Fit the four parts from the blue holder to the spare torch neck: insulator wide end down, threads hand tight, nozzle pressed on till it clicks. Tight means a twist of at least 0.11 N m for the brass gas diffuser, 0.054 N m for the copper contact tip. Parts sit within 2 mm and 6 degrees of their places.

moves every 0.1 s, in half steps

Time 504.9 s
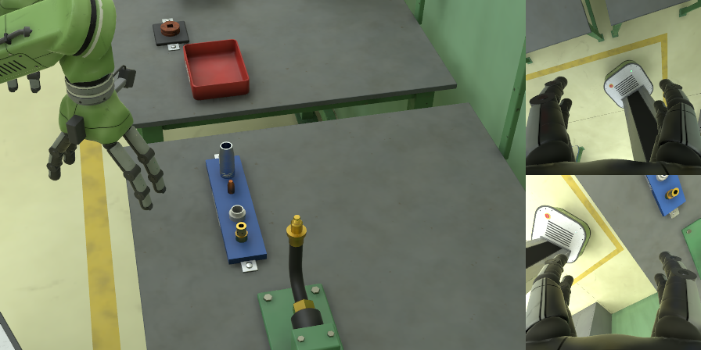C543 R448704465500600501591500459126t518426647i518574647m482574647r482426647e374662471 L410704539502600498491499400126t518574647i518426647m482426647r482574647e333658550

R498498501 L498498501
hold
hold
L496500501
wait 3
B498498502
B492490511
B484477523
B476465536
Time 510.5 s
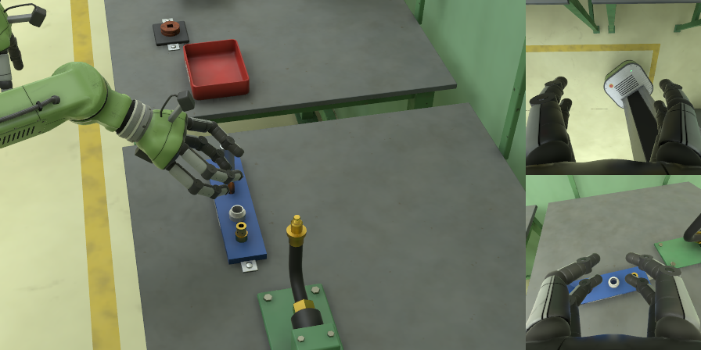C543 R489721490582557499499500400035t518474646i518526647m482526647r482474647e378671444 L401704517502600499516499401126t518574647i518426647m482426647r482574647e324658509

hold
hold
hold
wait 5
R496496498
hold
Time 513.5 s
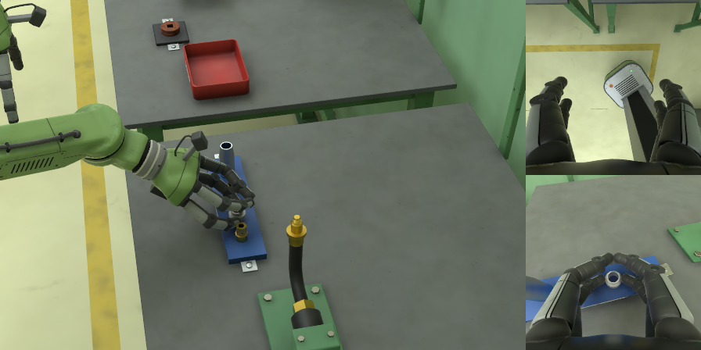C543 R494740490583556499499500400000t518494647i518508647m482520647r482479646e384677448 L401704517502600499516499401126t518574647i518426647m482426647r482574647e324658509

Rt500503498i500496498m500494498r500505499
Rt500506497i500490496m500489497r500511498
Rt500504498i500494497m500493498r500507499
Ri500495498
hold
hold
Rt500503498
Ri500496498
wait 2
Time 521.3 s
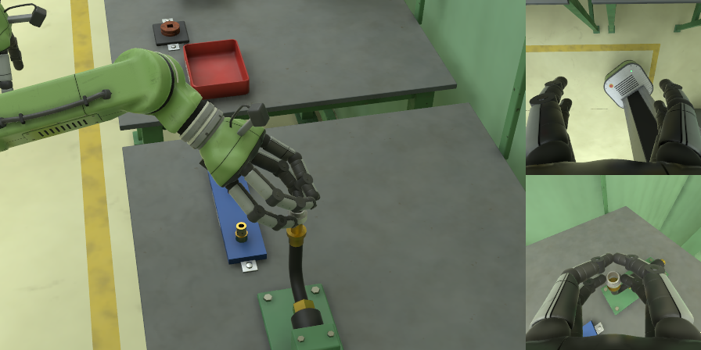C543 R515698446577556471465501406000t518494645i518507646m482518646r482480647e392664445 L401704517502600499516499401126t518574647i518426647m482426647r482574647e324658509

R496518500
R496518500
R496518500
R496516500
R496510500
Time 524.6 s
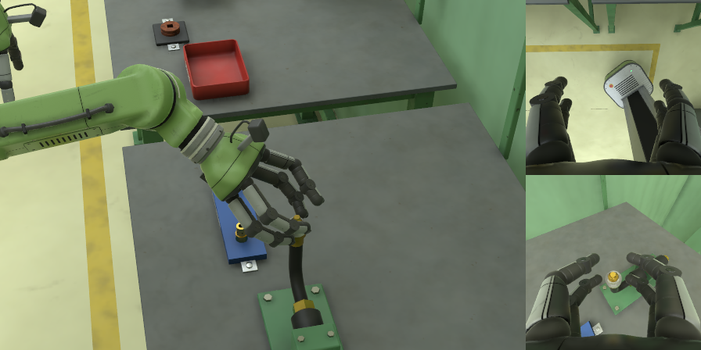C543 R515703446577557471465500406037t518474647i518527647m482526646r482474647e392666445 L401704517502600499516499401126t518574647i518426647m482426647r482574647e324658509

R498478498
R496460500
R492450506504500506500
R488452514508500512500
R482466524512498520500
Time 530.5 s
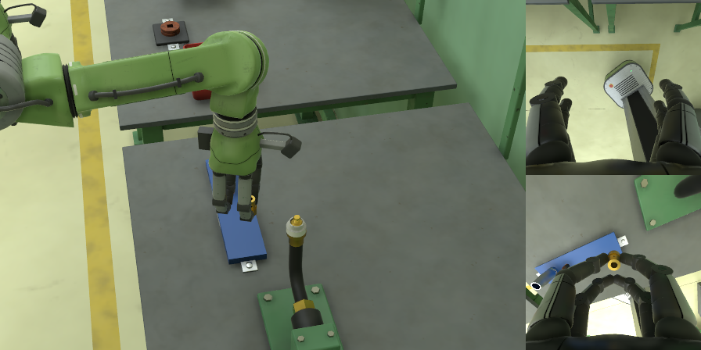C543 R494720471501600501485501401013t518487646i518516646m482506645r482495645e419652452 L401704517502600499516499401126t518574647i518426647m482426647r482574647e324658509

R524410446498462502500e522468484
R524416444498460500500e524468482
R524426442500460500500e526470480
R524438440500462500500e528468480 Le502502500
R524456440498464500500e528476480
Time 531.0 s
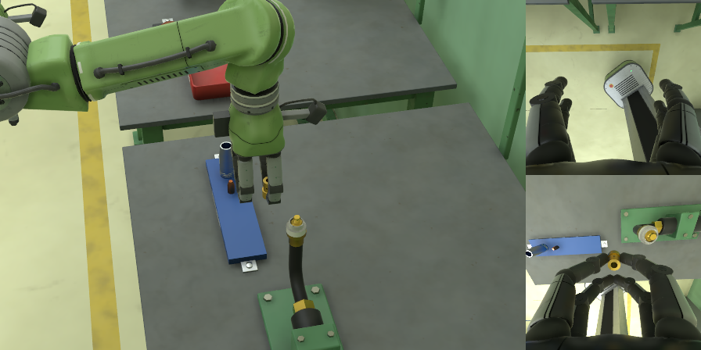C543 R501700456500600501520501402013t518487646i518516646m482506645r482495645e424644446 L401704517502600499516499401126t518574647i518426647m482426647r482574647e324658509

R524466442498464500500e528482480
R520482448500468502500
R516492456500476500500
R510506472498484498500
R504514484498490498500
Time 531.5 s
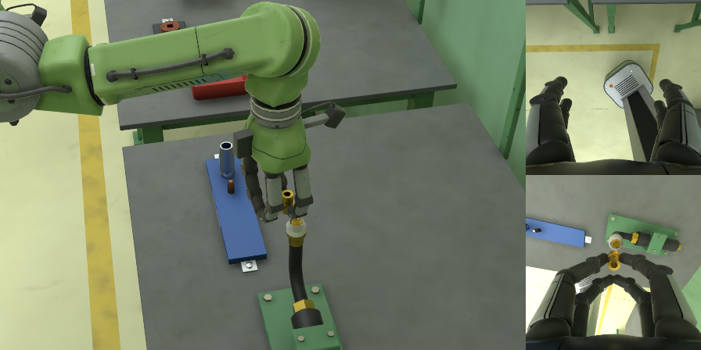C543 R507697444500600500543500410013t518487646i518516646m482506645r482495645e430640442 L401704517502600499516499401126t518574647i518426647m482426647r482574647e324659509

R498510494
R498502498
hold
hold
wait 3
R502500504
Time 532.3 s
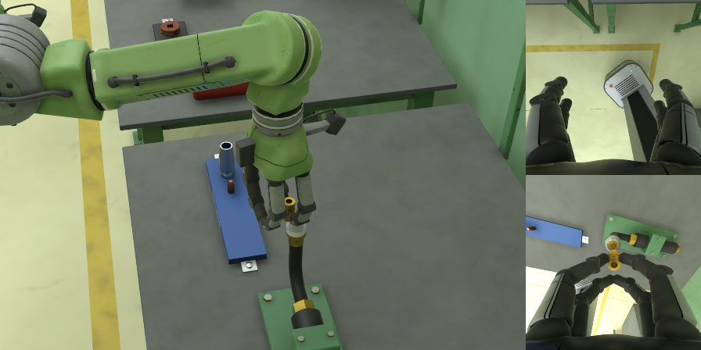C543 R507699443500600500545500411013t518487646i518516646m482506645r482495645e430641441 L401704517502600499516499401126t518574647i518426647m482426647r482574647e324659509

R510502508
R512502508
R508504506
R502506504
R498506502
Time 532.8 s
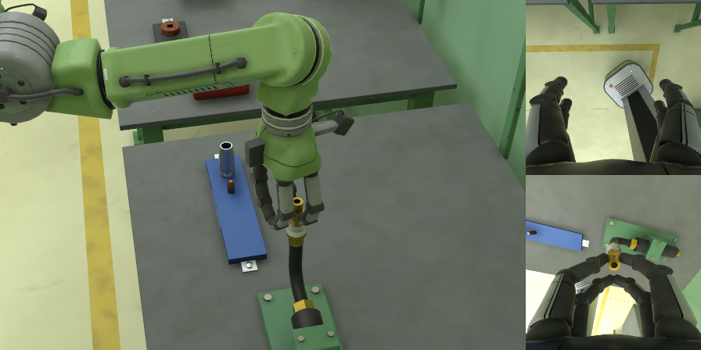C543 R510700445500600500545500411013t518487646i518516646m482506645r482495645e432641442 L401704517502600499516499401126t518574647i518426647m482426647r482574647e324659509

R496508500
R496508500
hold
hold
R496502500502510500500
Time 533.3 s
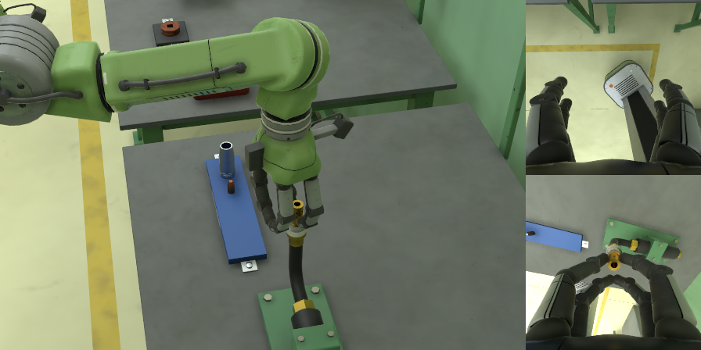C543 R510702445500600500545500411013t518487646i518516646m482506645r482495645e432642442 L401704517502600499516499401126t518574647i518426647m482426647r482574647e324659509

R494502502502524500500
R494500506500546502500
R494500510498566502500
R496500514500590502500
R498500516500608500500
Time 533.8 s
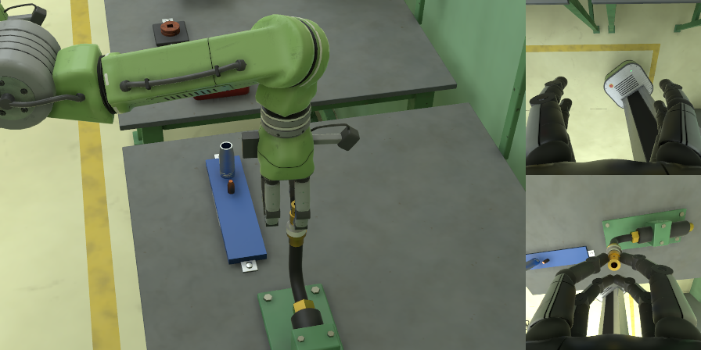C543 R510702447500600501499501400013t518487646i518516646m482506645r482495645e432644443 L401704517502600499516499401126t518574647i518426647m482426647r482574647e324659509

R502500518500618500500
R506500516500620500500
R510500514500622500500
R512500512500622502500
R514500508500620500500
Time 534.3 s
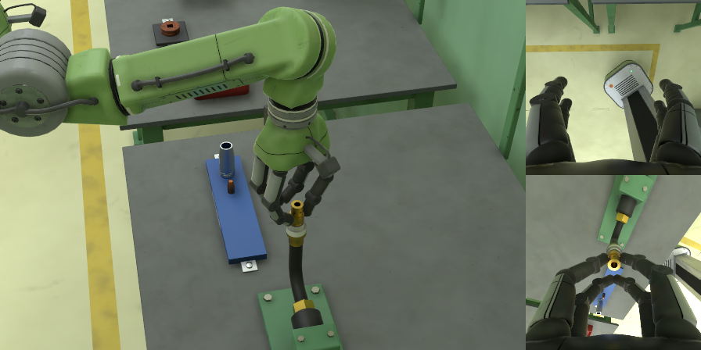C543 R512702451500600500412500453013t518487646i518516646m482506645r482495645e436648445 L401704517502600499516499401126t518574647i518426647m482426647r482574647e324659509

R516500504500620500500
R516500500500620500500
R514500494502620500500
R514500490502620500500
R512500488500620500500
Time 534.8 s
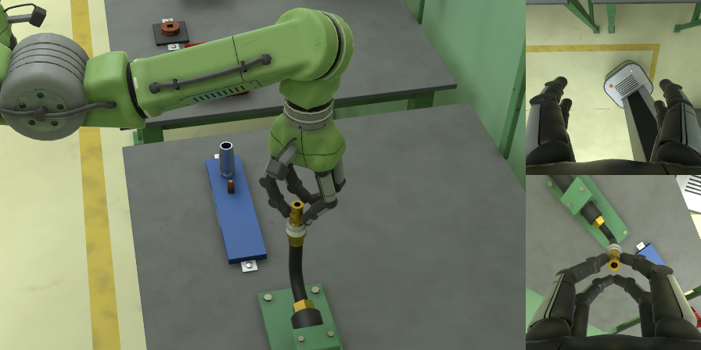C543 R517702450500600501417499556013t518487646i518516646m482506645r482495645e441649445 L401704517502600499516499401126t518574647i518426647m482426647r482574647e324659509

R508500486500620500500
R504498484500620498500
R502500482500620500500
R498500482500620500500
R494500482500620500500
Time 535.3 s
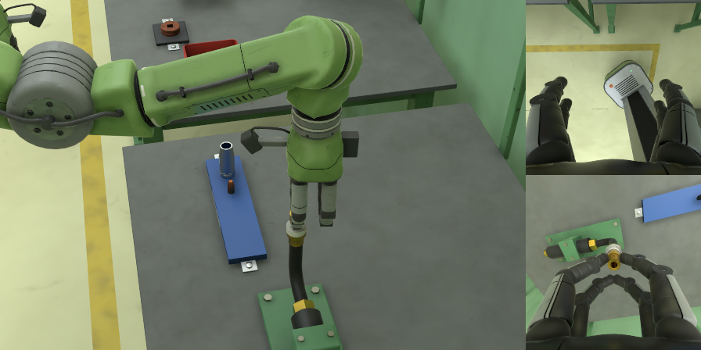C543 R519702446500600501510500599013t518487646i518515646m482506645r482495645e442651443 L401704517502600499516499401126t518574647i518426647m482426647r482574647e324659509

R490500482500620500500
R486498484500620500500
R482500488500620500500
R480500490500620500500
R478498494500620500500
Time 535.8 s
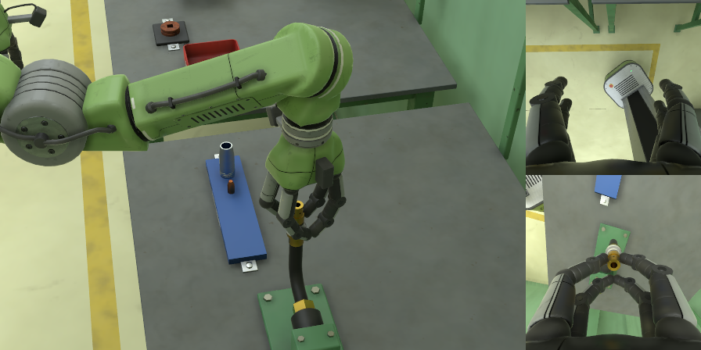C543 R516702442500600501593500538013t518487646i518515646m482506645r482495645e440656441 L401704517502600499516499401126t518574647i518426647m482426647r482574647e324659509

R478498498500620500500
R480500502500612502500t500508497i500488496m500489495r500511495
R486500502500570502500t500503499i500496499m500496499r500504499
Rt500499500i500501500m500501500r500499500
Rt500499500i500501500m500501500r500499500
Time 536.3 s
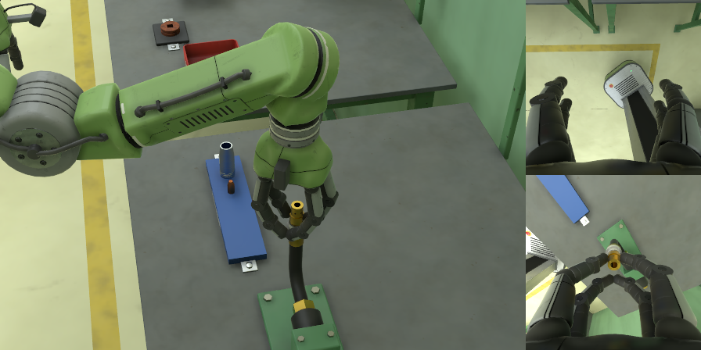C543 R512702442500600501594500465015t518486646i518517646m482507646r482494646e438660441 L401704517502600499516499401126t518574647i518426647m482426647r482574647e324659509

R498498498500490500500t500498500i500501500m500502500r500498500
R504498498500450500500t500497500i500502500m500502500r500498500
R512498498500408500500t500494500i500506500m500507500r500493500
R516496500500386498500i500507500m500511500r500489500
R516496504500380498500t500497500i500504500r500489500
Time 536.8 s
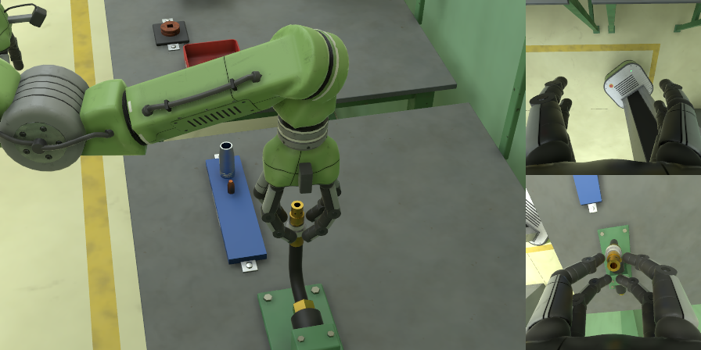C543 R515702442499600501598500519026t518480647i518522646m482513646r482487646e440657441 L401704517502600499516499401126t518574647i518426647m482426647r482574647e324659509

R514496506500380498500i500501500m500507501
R510496510500382498500i500498500
R508496514500382498500i500497500
R506496516500380498500m500501500
R502498518500380500500m500501500
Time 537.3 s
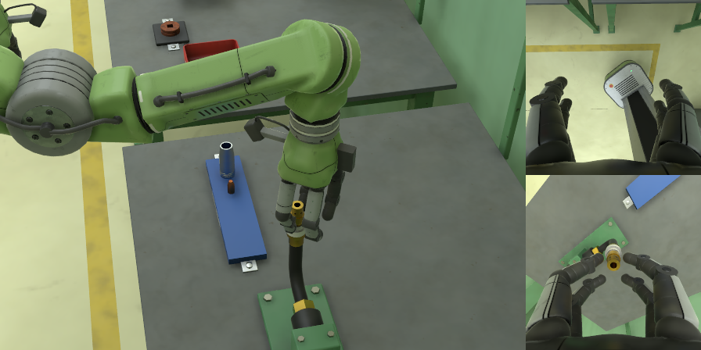C543 R518702445500600500530500595026t518479647i518521646m482520647r482480646e442653442 L401704517502600499516499401126t518574647i518426647m482426647r482574647e324659509

R498498518500382500500
R494496518500382500500
R490496518500382498500
R486498516500382498500
R482498512500382500500
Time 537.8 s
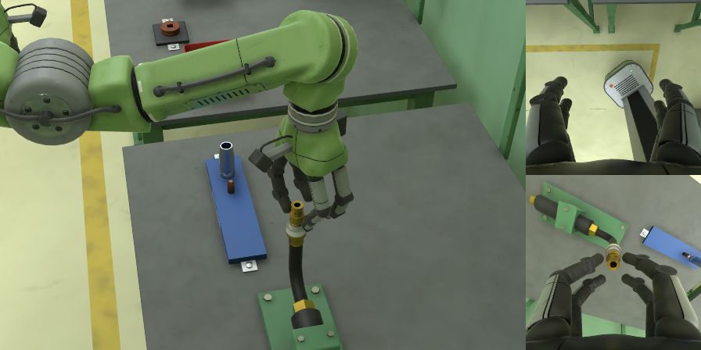C543 R518702450500600500431500572025t518479647i518521646m482520647r482480646e441651445 L401704517502600499516499401126t518574647i518426647m482426647r482574647e324659509

R480498510500380500500
R480498506500380500500
R478498502500382500500
R478496498500382500500
R478498494502380500500
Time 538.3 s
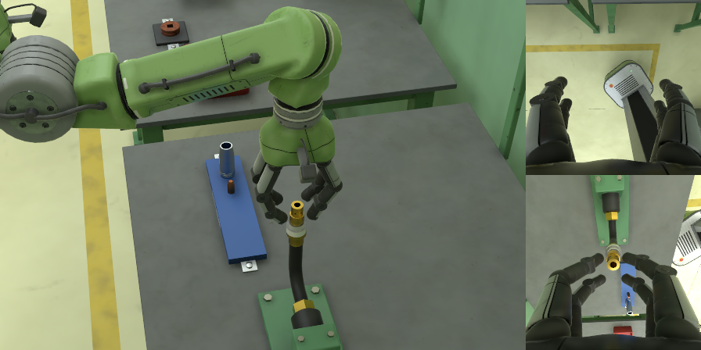C543 R513702451500600500404500474025t518479647i518521646m482520647r482480646e436650445 L401704517502600499516499401126t518574647i518426647m482426647r482574647e324659509

R482498490502380500500
R484498486500382500500
R486496484500382500500
R488498484500382500500
R494498482500382498500t500503500i500498500m500497500r500502500
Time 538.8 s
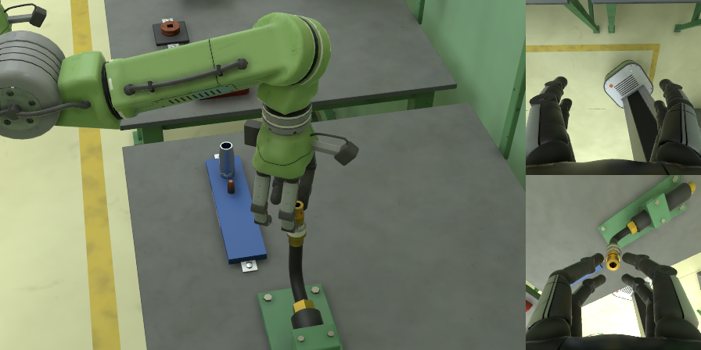C543 R510702447500600501477500403025t518479647i518521646m482520647r482480646e433647443 L401704517502600499516499401126t518574647i518426647m482426647r482574647e324659509

R498498482500380498500t500505500i500495500m500495500r500504500
R500498482500390500500t500505500m500495500
R500498490500430500500t500505500i500495500m500495500r500504501
R500498496500472500500t500505500i500495500m500495500r500504501
R498496500t500500499i500499500m500495500r500504500
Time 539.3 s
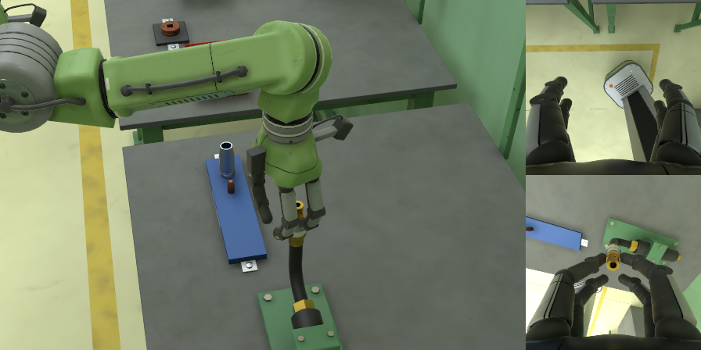C543 R510702444500600500550501413015t518485647i518516647m482514647r482485647e433644442 L401704517502600499516499401126t518574647i518426647m482426647r482574647e324659509

Rt500499500m500495500r500506500
Rm500494500r500506500
Rm500494500r500505500
R496498500500502500500m500494500r500506500
R496498502500512500500t500503499i500496499m500497499r500503499
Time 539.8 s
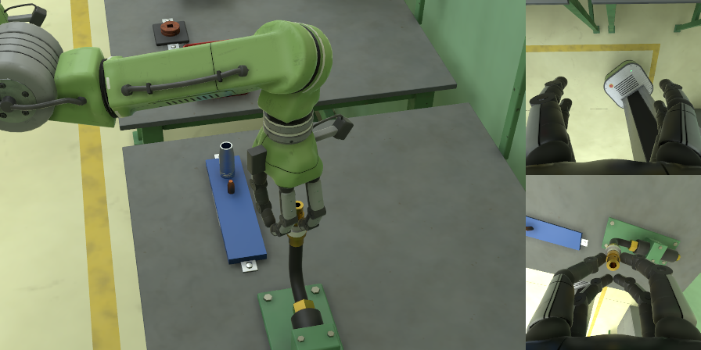C543 R510702444500600500549501413017t518483647i518516647m482506647r482492647e433644442 L401704517502600499516499401126t518574647i518426647m482426647r482574647e324659509

R496498504500524500500t500507498i500490497m500492496r500508496
R494496506500544500500t500511495i500484493m500487492r500514492e498490502 Le502502500
R494496510500564500500t500512495i500483493m500485492r500515492
R494498514500590500500t500512495i500482492m500485492r500515492
R498496516500610500500i500483493r500515493
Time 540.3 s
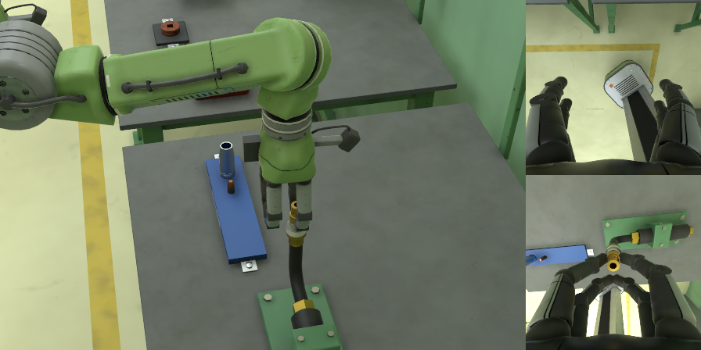C543 R510702446499600501504501400013t518486646i518515646m482505646r482494646e433644443 L401704517502600499516499401126t518574647i518426647m482426647r482574647e324659509

R500496518500618500500
R504498516498620500500
R508498514498622500500
R510496512500622500500
R514496508500622498500
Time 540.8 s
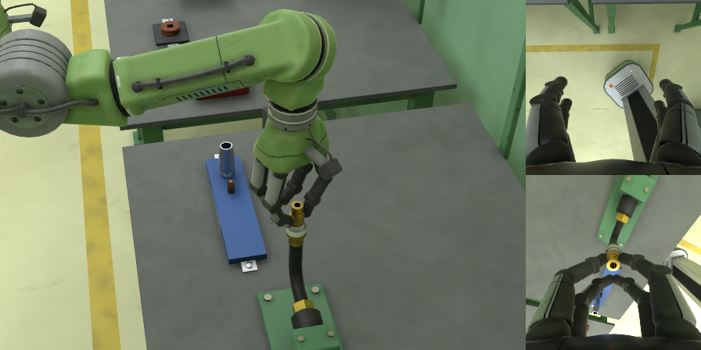C543 R512702450499600500413500450013t518486646i518515646m482505646r482494646e435648445 L401704517502600499516499401126t518574647i518426647m482426647r482574647e324659509

R514498504500620500500
R514496500500620500500
R516496496500622500500
R514498494498622500500
R512498490498620500500
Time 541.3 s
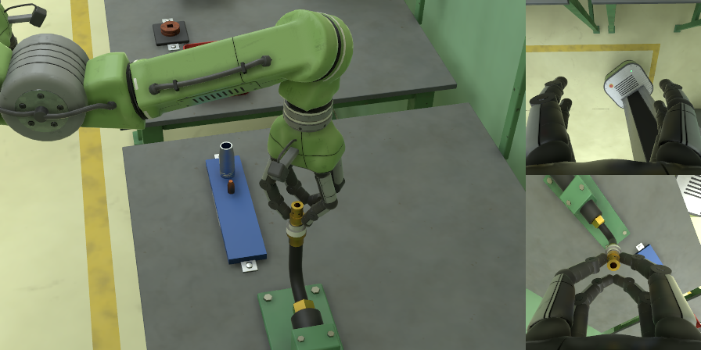C543 R517702450499600500416499554013t518486646i518515646m482505646r482494646e440650445 L401704517502600499516499401126t518574647i518426647m482426647r482574647e324659509

R508496486500620500500
R506496484500620500500
R502498482500622500500
R498498482500622500500
R494496482498622500500
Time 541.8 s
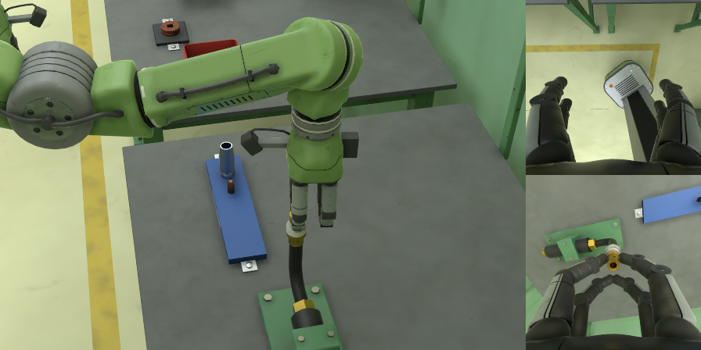C543 R519703446499600501509499600013t518486646i518515646m482505646r482494646e442651443 L401704517502600499516499401126t518574647i518426647m482426647r482574647e324659509

R490496484498620500500
R486498484500620500500
R484498486500620500500
R482496490500622500500
R478496494500622500500
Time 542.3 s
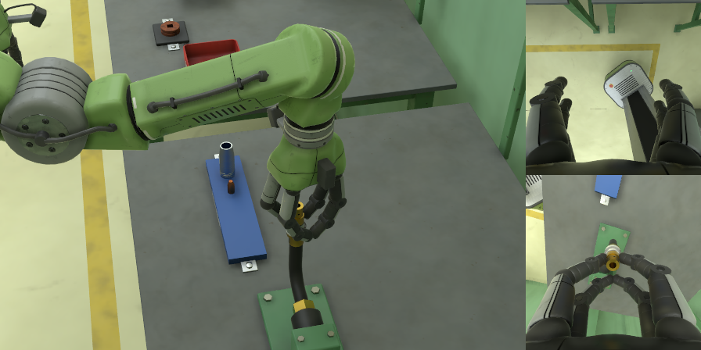C543 R516702442500600501592500539013t518486646i518514646m482505646r482494646e440656441 L401704517502600499516499401126t518574647i518426647m482426647r482574647e324659509

R478498498500622500500
R480496502500614502500t500509497i500487495m500489495r500511495
R486496502500572502500t500503499i500496499m500496499r500504499
Rt500499500i500501500m500501500r500499500
Rt500499500i500501500m500501500r500499500
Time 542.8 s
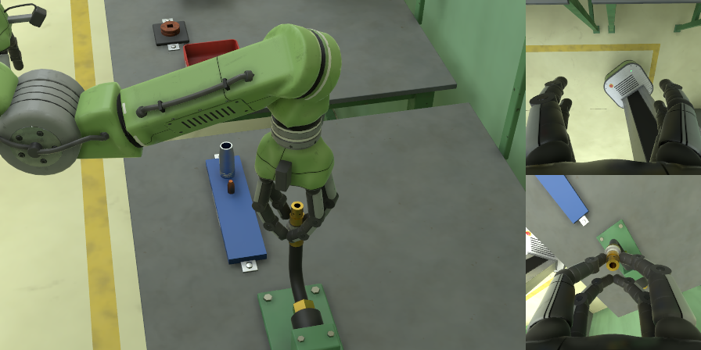C543 R513702442500600501593501465015t518484647i518515647m482506646r482493646e438659441 L401704517502600499516499401126t518574647i518426647m482426647r482574647e324659509

R498498500500488500500t500498499i500502499m500502499r500498499
R504498498500450498500t500498499i500502499m500502499r500498499
R510498498500408498500t500495500i500506500m500507500r500493500
R514498500500386500500m500512501r500489501
R514496504500382500500t500498500i500503500m500511501r500490501
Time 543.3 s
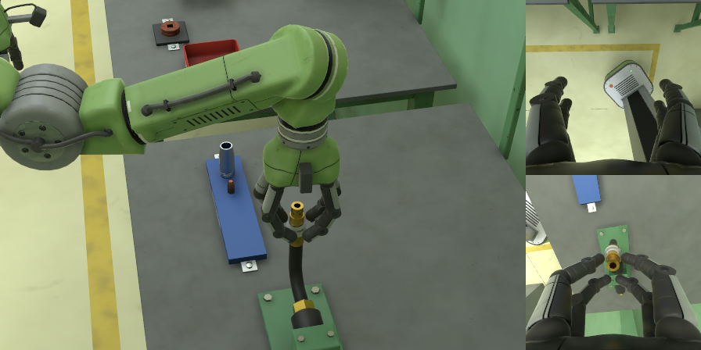C543 R515703442500600500598500519025t518480647i518520646m482512646r482487646e440657441 L401704517502600499516499401126t518574647i518426647m482426647r482574647e324659509

R514496508500380498500m500508501
R510498510500382498500i500499500m500504500r500497500
R508496514500382500500
R504496516500382500500r500499500
R502496518502380498500
